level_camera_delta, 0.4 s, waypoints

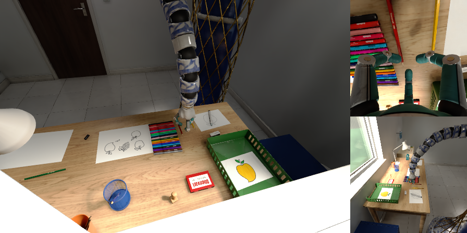R 83 649 623, 0 100 0, 93 0 -36, 34, tips 0 -25 133, 22 13 133, -22 13 132. Camera 686, 3 68 74, 100 -4 0

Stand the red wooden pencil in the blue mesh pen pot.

R479502485500546500501t500500500i500500500m500500500
